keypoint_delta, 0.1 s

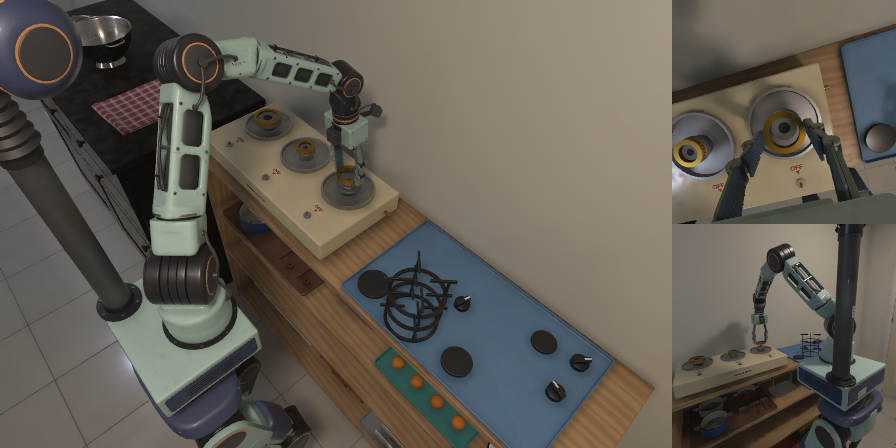R 40 824 899, 7 100 6, 65 0 -76, 68. Base. Camera 980, 1 76 65, 100 -1 0

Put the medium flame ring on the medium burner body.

R500502499506499495494500509 B500500500
